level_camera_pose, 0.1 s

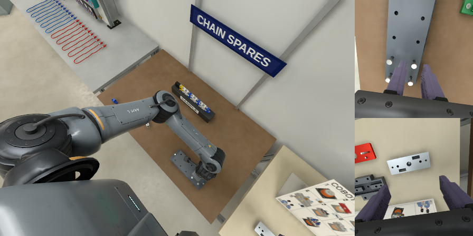R 464 734 -288, 0 100 0, -68 0 73, 94. L 117 849 15, -1 100 0, 71 0 70, 30. Base. Head 47 69. Camera 921, 0 93 36, 100 0 0
R616684178500600500432500573094 L529712254499600500571500570030 B500500500 E500500

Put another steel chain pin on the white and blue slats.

L529713253
